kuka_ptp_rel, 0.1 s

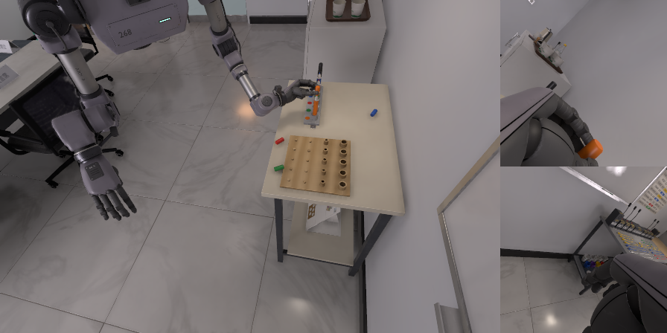R joints -11 4 136 2 -88 3, 379 -280 242, 0 0 -100, 100 0 0, 96, tips 15 -12 123, 26 105 124, 5 106 125, -16 106 122, -40 102 103. L joints -27 14 81 -80 -81 -151, 248 535 166, 69 72 -9, 71 -70 -9, 13, tips 14 -32 124, 22 -61 125, 5 -60 125, -12 -43 56, -28 -41 51. Torso joints 553. Base. Camera 956 -136 849, -58 26 -77, 52 85 -10

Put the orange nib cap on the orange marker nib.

L: PTP_REL {A1 0.82, A2 -0.42, A3 -2.41, A4 -0.70, A5 0.37, A6 1.59}
L: GRIP(0.2)
